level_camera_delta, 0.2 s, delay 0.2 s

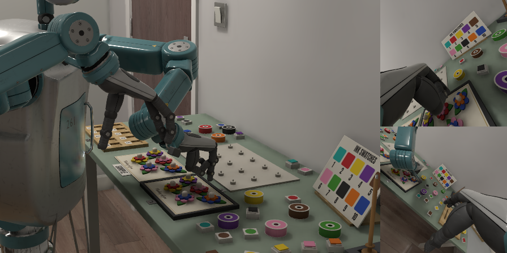R -98 301 993, 0 100 0, 91 0 41, 96, tips 15 -12 123, 21 106 124, 4 106 125. L 47 492 1313, 24 96 16, -79 29 -53, 0, tips 21 -44 80, 17 -46 124, 6 -44 74. Base. Camera 564, 0 27 96, 100 0 0

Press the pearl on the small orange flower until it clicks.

R500500500 L488442526486500521500t501500500i500498501m500500500 B500500500
